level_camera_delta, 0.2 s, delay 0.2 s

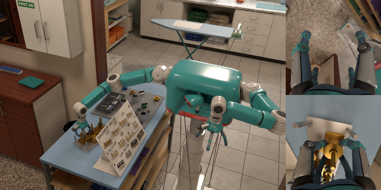R -374 1277 1429, 1 100 -1, -32 1 95, 42, tips 0 -29 124, 28 0 124, 0 27 123, -27 0 123. L 368 957 1047, 0 100 0, -92 0 40, 126, tips 0 73 123, 73 0 123, 0 -73 123, -73 0 123. Base. Camera 1348, 1 55 83, 100 -2 0

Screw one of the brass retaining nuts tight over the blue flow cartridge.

R500499500500501500513t500494499i506500499m500507500r493500500 L500500500500500500500 B500500500
